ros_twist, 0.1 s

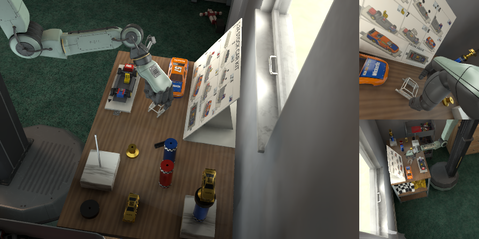R 599 55 843, -4 -8 -100, 88 -47 0, 42, tips 19 14 149, 19 98 150, 8 53 89, -13 49 80. Camera 760 -844 1850, -5 63 -77, 98 18 9

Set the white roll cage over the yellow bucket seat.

twist: {linear: {x: 0.012, y: 0.021, z: -0.067}, angular: {x: 0.00, y: 0.00, z: 0.00}}
gripper: {position: 0.034}
thumb: {thumb_x: 0.011, thumb_y: 0.045, thumb_z: 0.000}
index: {index_x: 0.010, index_y: -0.043, index_z: 0.000}
middle: {middle_x: 0.000, middle_y: 0.001, middle_z: -0.020}
ring: {ring_x: 0.000, ring_y: 0.000, ring_z: -0.021}
